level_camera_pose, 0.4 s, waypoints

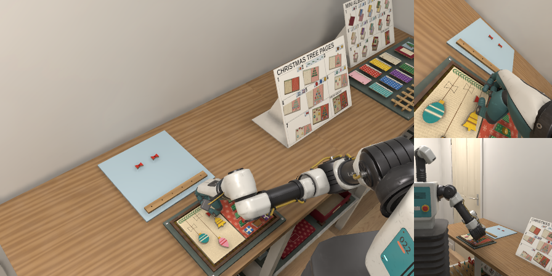R 92 985 672, 7 99 -8, -65 10 76, 6, tips 17 31 106, 18 62 108, 7 43 70, -10 40 61, -22 40 55. Base. Camera 1008, 6 71 70, 100 -9 0
R523746418507599492435510576006t500500500i500500500m500500500r500500500l500500500 B500500500

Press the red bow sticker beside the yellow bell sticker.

R523748418506599492435510576006t500501500m500500504r500499503l501499504
